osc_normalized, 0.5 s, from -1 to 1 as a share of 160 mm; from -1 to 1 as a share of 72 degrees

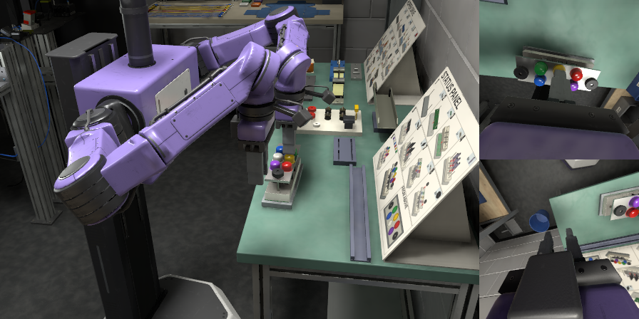R 422 -259 182, 0 0 -100, -6 100 0, 28. L 426 -17 111, 0 0 -100, 7 -100 0, 0. Camera 662 -1039 672, -29 82 -49, 95 31 -4

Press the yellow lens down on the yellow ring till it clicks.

[0.000, 0.000, 0.000, 0.000, 0.000, 0.000, 0.41, 0.000, 0.000, -0.030, 0.000, 0.000, 0.000, 1.00]
